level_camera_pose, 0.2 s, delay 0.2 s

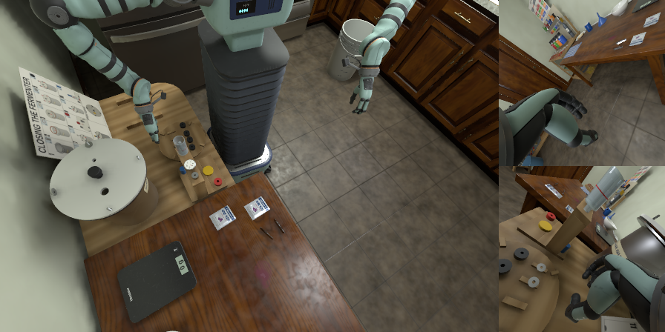R -317 799 509, 0 100 0, 24 0 -97, 19, tips 14 17 90, 14 61 92, 5 36 62. L 451 646 585, 0 100 0, -13 0 99, 32, tips 13 -17 104, 17 -61 105, 3 -62 105. Base. Camera 868, 7 90 44, 100 -7 0
R421700377500600500524500403019t500500500i500500500m500500500 L613661396500600500487500599032t500500500i500500500m500500500 B500500500

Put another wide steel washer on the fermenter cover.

R433712381500600500545500411019 L613661396500600500487500599033t500500499
